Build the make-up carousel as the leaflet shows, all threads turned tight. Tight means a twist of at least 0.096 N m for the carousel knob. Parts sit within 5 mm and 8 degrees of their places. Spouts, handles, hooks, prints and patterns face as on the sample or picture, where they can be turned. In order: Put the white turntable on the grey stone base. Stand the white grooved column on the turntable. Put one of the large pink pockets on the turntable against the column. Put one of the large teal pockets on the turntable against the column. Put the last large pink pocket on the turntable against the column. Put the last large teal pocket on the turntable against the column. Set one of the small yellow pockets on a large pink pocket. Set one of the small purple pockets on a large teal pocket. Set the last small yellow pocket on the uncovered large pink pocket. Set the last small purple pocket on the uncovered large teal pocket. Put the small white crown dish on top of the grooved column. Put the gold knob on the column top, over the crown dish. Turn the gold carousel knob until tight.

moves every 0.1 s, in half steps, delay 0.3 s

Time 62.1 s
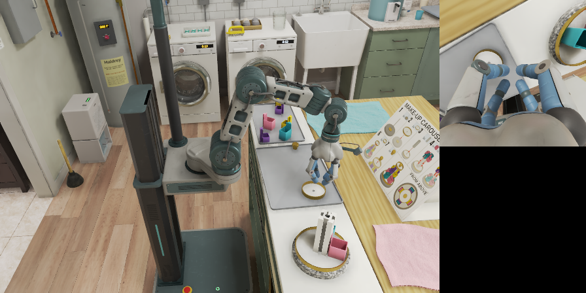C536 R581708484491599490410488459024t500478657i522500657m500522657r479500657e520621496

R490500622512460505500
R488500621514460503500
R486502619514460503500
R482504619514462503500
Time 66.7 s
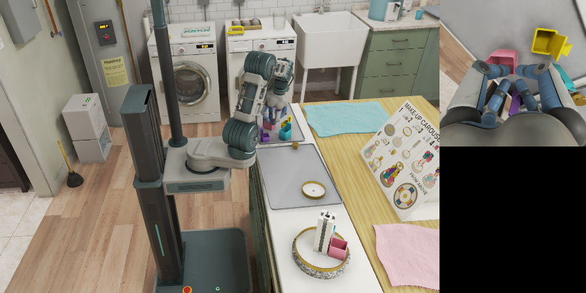C536 R554725609485598510516512402021t500480657i520500657m500520657r480500657e532627548

R500502500t500504500i495500500m500495500r505500500
Rt500505500i495500500m500495500r505500500
Rt500499500i500500499m500495500r500500499
Rm500495500
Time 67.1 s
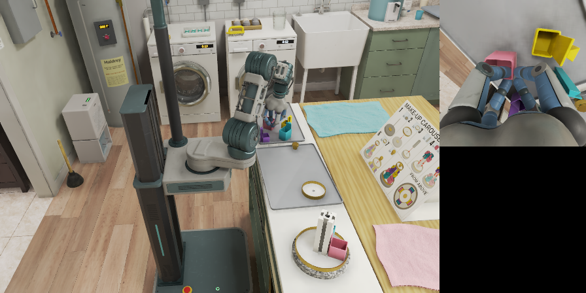C536 R554728609485598510516512402011t500485657i515500658m500514657r485500658e533628549

Rt500504498i495500497m500497498r506500497
Rt500510496i487500494m500491494r513500494
Rt500513494i481500491m500485490r519500491
R500498500t500513493i480500490m500482489r520500489
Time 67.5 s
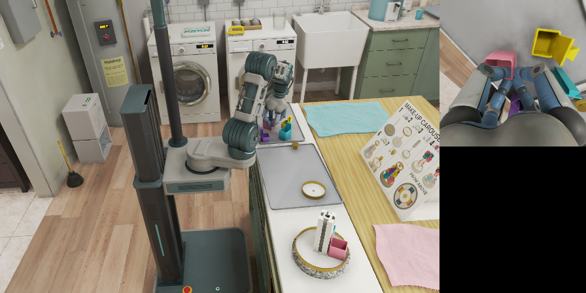C536 R554728609485598510516512402006t500485658i515500658m500510658r486500658e533628549

R500492498
R500484498
R503474492
R505464482500498498500
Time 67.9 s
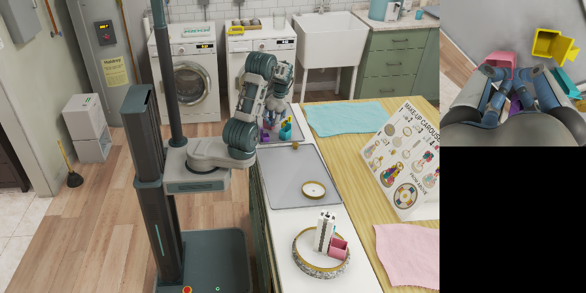C536 R554728609485598510516512402003t500487657i512500657m500509657r488500657e533628549

R513454457500492498500
R518448431500486498500
R524448411502478496500
R523450399502466494500
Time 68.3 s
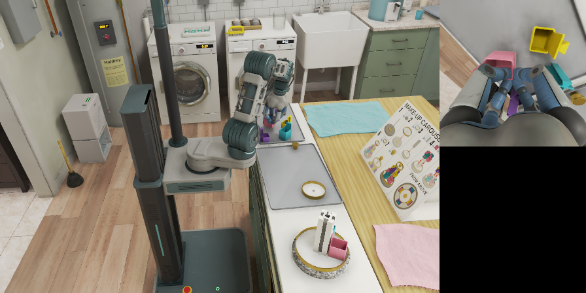C536 R554723607486599510517512402003t500487657i512500658m500509657r488500657e531626546

R521454393503456492500
R519456393503450492500
R517460393501442492500
R515464395501438490500
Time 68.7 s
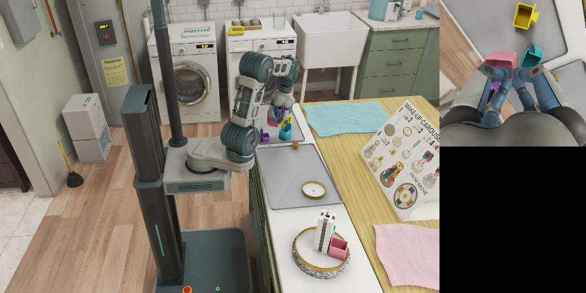C536 R559712589488599509534513407003t500487657i512500658m500509657r488500657e526621531

R511468396501434490500t500512494i481499489m500484490r520499489
R509468398499430490500
R506470400499428490500
R506470402499426490500
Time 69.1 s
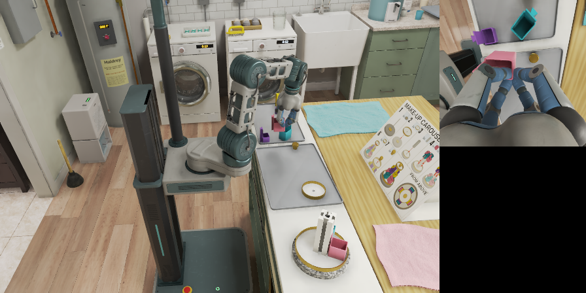C536 R563703566491599507569511429003t500487657i512500658m500509657r488500657e517619515

R504472402497424490500
R502474404495424492500
R502474406495424492500i480499488r520499488
R500474404494424494500
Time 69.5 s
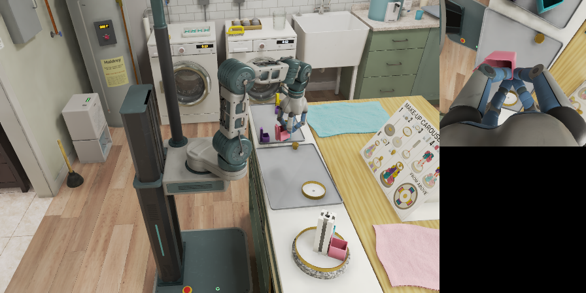C536 R564697544496600505596505474003t500487657i512500658m500509657r488500658e507617504

R498476404492424493500
R496478404492424493500
R494478403490424493500
R494478399490424493500
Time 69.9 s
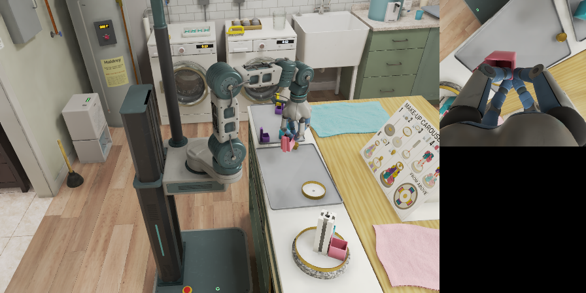C536 R565691523501600501595499530003t500487657i512500657m500509657r488500658e497617497

R494478399490426495500
R493478397488430495500
R489480395488432495500
R487480391488434497500t500511494i480499488m499484491r520499488e479500485
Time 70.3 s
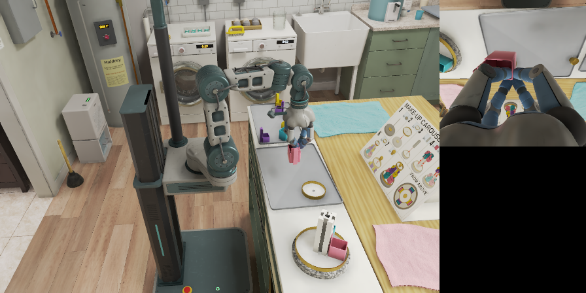C536 R563686502506600498564497576003t500487657i512500657m500509657r488500658e488617493

R487482387488438497500i480499488m499484491r520499488
R483484385488444497500i480499488m499484491r520499488
R483486385488452497500i480499488m499484491r520499488
R481490385490460499500i480499488m499484491r520499488
